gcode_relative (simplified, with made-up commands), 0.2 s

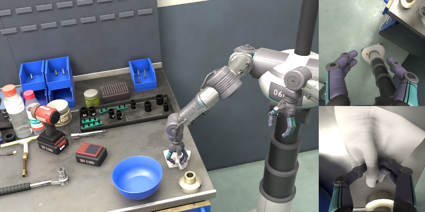R 345 -288 13, 0 0 -100, -74 67 0, 16, tips 0 -11 93, 8 16 95, -8 16 95. L 260 30 232, 22 -13 -97, -35 -94 5, 45, tips 0 29 96, 8 -27 97, -8 -28 97. Camera 1176 256 985, -66 -48 -58, -55 83 -7

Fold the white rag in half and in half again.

T1 G91 G1 X0.1 Y-0.1 Z17.9 A-0.5 B-0.2 C0.0 S11.9
T1 M100 (thumb) 0.0 -2.8 1.0
T1 M100 (index) 0.0 1.1 0.8
T1 M100 (middle) 0.0 1.0 0.7
T2 G91 G1 X0.0 Y0.0 Z0.0 A0.0 B0.0 C0.0 S45.4
